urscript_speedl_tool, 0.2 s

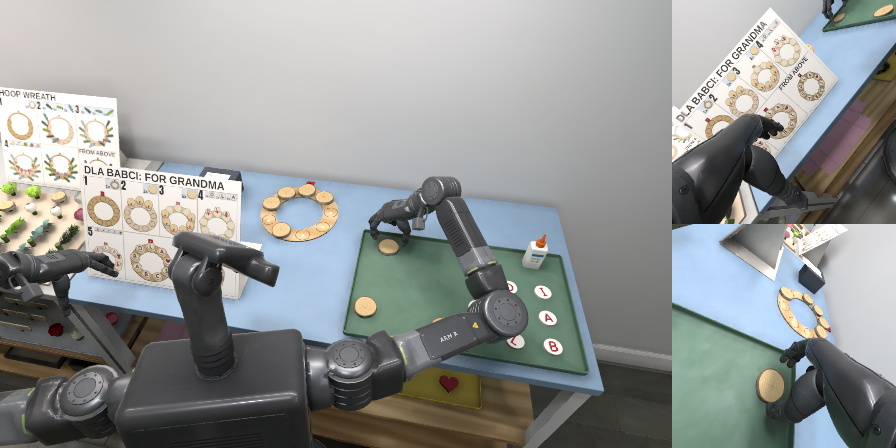R 138 831 771, 0 100 0, -90 0 43, 64, tips 15 8 125, 24 86 126, 6 86 125, -10 40 66, -21 39 59. L -537 734 531, 3 100 3, -52 4 -86, 96, tips 15 12 123, 21 -106 124, 4 -106 125, -13 -107 122, -28 -104 102. Base. Camera 880, -1 71 70, 100 1 0

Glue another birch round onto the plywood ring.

speedl(in_tool([0.000, 0.008, 0.061, 0.00, 0.00, 0.00]), a=5) # right
rq_move(84) # right
set_thumb([0.000, 0.000, 0.000]) # right
set_index([0.000, 0.000, 0.000]) # right
set_middle([0.000, 0.000, 0.000]) # right
set_ring([0.000, 0.000, 0.000]) # right
set_little([0.000, 0.000, 0.000]) # right
speedl(in_tool([0.000, 0.000, 0.000, 0.00, 0.00, 0.00]), a=5) # left
rq_move(0) # left
set_thumb([0.000, 0.000, 0.000]) # left
set_index([0.000, 0.000, 0.000]) # left
set_middle([0.000, 0.000, 0.000]) # left
set_ring([0.000, 0.000, 0.000]) # left
set_little([0.000, 0.000, 0.000]) # left
set_base([0.000, 0.000, 0.00])
